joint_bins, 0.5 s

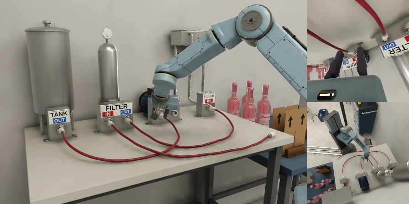R joints 29 43 24 88 -72 41 81, 688 -213 102, 40 -37 -84, 83 53 16, 36. Torso joints 500. Base. Camera 251 692 392, 43 -87 -23, -90 -44 0

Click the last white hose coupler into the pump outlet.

156 101 119 177 136 121 157 129 128 128 128 128
